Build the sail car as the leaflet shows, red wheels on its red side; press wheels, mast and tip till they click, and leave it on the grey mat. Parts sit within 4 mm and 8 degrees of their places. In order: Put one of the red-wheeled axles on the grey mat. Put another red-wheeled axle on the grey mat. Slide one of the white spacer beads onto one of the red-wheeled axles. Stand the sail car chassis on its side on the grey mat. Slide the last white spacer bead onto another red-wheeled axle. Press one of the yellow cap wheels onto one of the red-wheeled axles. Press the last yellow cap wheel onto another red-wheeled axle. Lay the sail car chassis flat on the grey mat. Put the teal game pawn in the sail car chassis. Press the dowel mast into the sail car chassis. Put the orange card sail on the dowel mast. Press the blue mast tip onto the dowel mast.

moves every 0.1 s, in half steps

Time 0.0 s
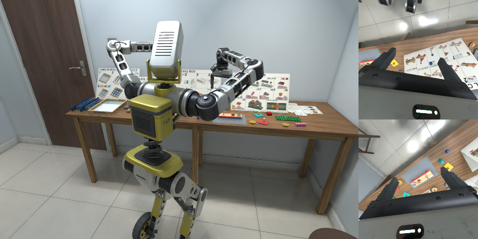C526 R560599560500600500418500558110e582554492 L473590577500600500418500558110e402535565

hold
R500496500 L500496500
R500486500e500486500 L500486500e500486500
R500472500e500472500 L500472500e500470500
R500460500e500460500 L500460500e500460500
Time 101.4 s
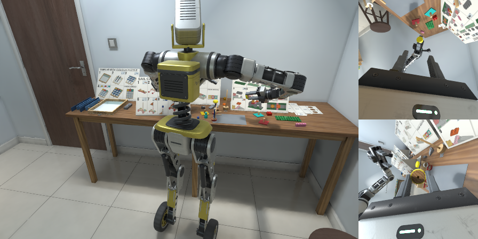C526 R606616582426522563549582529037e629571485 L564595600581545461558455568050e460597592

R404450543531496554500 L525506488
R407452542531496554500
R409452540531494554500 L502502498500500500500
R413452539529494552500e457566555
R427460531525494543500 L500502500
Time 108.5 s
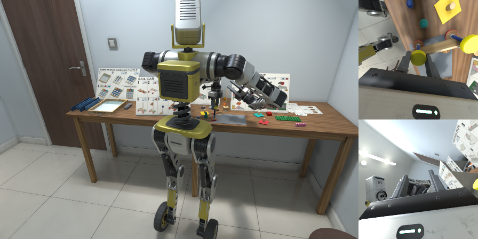C526 R580597591432449553489578561052e618592498 L555638578500600500567500575036e484590591

hold
L500506500
L500514500
L500520500
L500526500
L498526502
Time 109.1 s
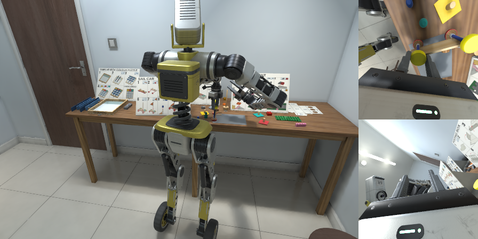C526 R580597591432449553489578561052e618592498 L556639578500600500567500574036e485590591

hold
L496516501500500502500
L496504501
L498496502
L500488500
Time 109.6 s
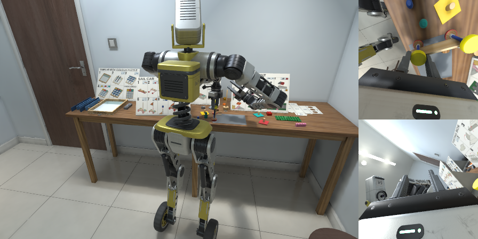C526 R580597591432449553489579561052e618593498 L555638579500600500567500574036e485590591

L500488500
hold
hold
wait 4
L500486498
L503470496
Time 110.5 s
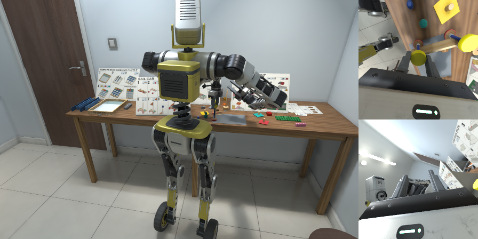C526 R580597591432449553489578561052e618592498 L555636578500600500567500574036e485589592

L507464495
L507466493
L507470493
L505476495
L503486496
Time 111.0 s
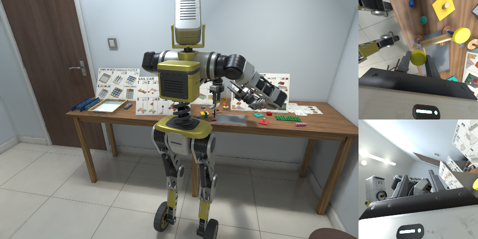C526 R580597591432449553489578561052e618592498 L557627577500600500567500574036e488586592

hold
hold
hold
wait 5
L495522505
L490540510
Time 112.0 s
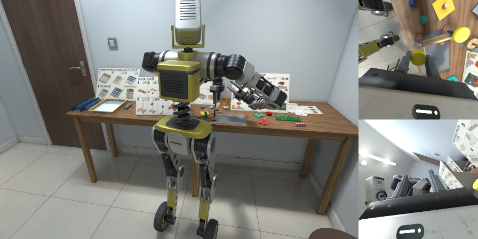C526 R580597591432449553489578561052e618592498 L557628577500600500567500574036e487586592

L490540510
L495530507
L498524502
L500518502
L500514502
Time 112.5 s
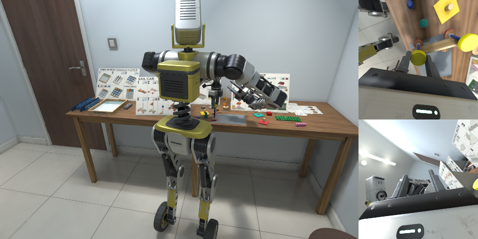C526 R580597591432449553489578561052e618592498 L555637578500600500567500574036e485589592

L500512500
L500508498
hold
L500500500
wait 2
L500506500
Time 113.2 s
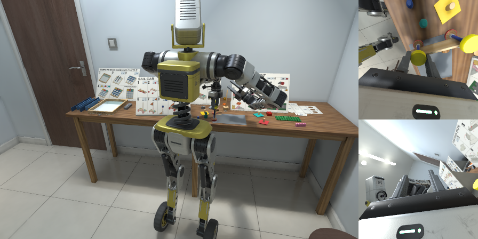C526 R580597591432449553489578561052e618592498 L555638578500600500567500574036e485590591

L500512500
L500516500
L500522500
L498526500
L498532502
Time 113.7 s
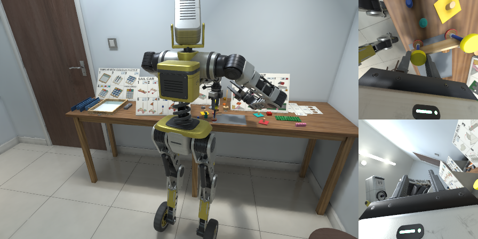C526 R580597591432449553489578561052e618592498 L556639578500600500567500574036e485590591

hold
R502502502 L496528501
L496518501
L496506501
L496494501
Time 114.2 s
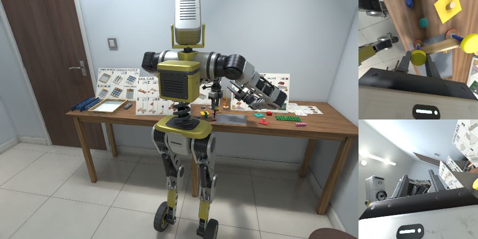C526 R580597591432449553489578561052e618593498 L555639578500600500567500574036e485590591

L498486502
L500486500
hold
hold
hold
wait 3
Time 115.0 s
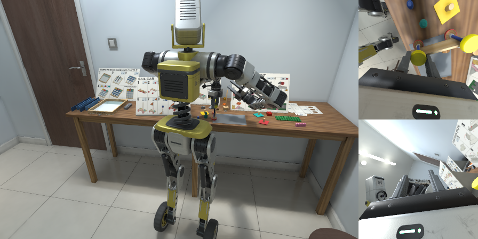C526 R580597591432449553489578561052e618592498 L555637578500600500567500574036e485589592

L500506500
L500512500
L500510500
hold
hold
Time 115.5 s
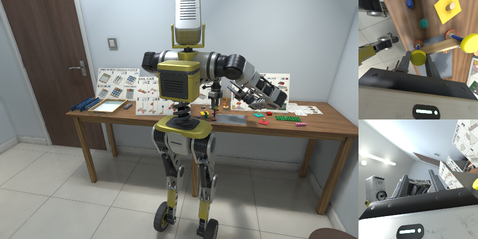C526 R580597591432449553489578561052e618592498 L555639578500600500567500574036e485590591

L500500500500500500514
hold
hold
hold
R500504500501498496480 L500496500
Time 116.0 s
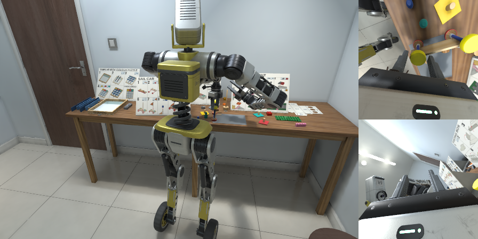C526 R580597591432449553489578561049e618592498 L555638578500600500567500574050e485590591

R498518502508498481500 L496470501
R495536503513498462500 L489446506
R493550505518498448500 L459456521
R493556505519496442500 L428480536
R493558505521494443500 L413496543
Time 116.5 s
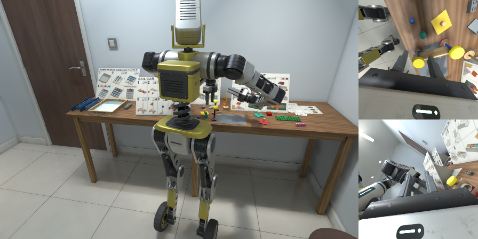C526 R579609592414474545517567572032e618590503 L544630584500600500567500574050e477587596

R495558503523492443500 L413500543
R497560504523490443500e504478531 L419500540
R499560506523488443500 L426498537
R499560504523484443500 L444500528
R500560502524480446500 L462500517
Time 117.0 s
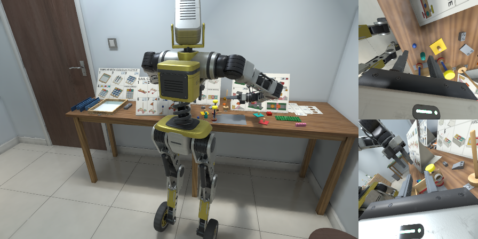C526 R578625593406514532535534587032e618585511 L525630593500600500567500574050e455586599

R502560502524476447500 L482500507
R501558504524474449500
R497558506521474451500
R491556506518478457500
R479544506513486474500
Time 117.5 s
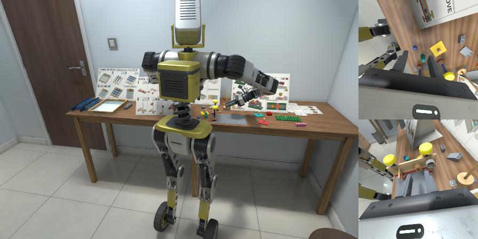C526 R577640594414547519523503597032e616583519 L524630593500600500567500574050e453586599

R473528505
R481512505500500498500
hold
R500500500
hold
hold
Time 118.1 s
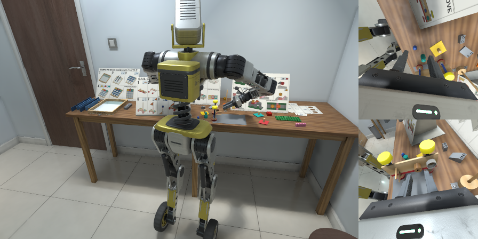C526 R573643595415550518521500598032e614584521 L524630594500600500567500574050e453586599

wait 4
R502498500
hold
hold
hold
R485508503500498500500
R470518507
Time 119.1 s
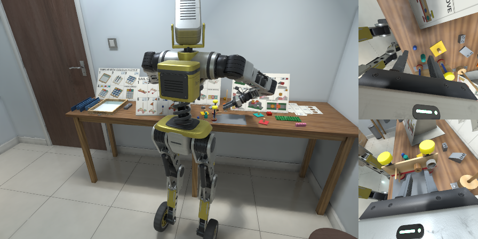C526 R573644595415550518520500598032e614584521 L524629593500600500567500574050e453586599

R464522508
R468518506
R473516505
R477514504
R487508504
